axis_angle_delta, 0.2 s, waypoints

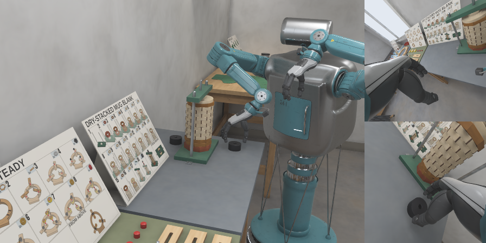R 434 -73 47, 0 0 -100, 76 -64 0, 66, tips 15 6 124, 21 87 126, 4 87 126. L 417 180 303, 0 0 -100, -100 0 0, 63, tips 15 -8 124, 21 -86 126, 5 -86 126. Base. Camera 1641 1019 652, -60 -73 -31, -78 63 4

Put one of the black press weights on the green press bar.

right position: 0.0 0.0 -2.0; gripper: 5.7; thumb: 0.0 0.5 0.0; index: 0.0 -0.4 0.0; middle: 0.0 -0.4 0.0
left position: 0.0 0.0 0.0; gripper: 6.3; thumb: 0.0 0.1 0.0; index: 0.0 0.0 0.0; middle: 0.0 0.0 0.0
base: 0.0 0.0 0.0
